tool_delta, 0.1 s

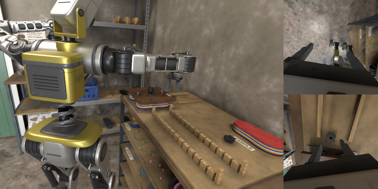R 237 344 1090, 7 99 7, 68 1 -73, 58. L -509 204 1029, 0 100 0, 99 0 -15, 110. Base. Camera 439, 2 35 94, 100 -7 0

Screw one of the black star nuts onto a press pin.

R504502522499491507500 L500500500 B500500500
